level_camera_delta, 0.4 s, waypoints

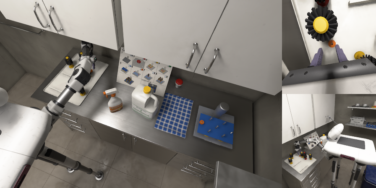R -399 1058 930, -4 99 -12, -95 -1 30, 42. Base. Camera 1124, 2 85 53, 100 -3 0

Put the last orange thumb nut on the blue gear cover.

R488515503500512500500 B500500500
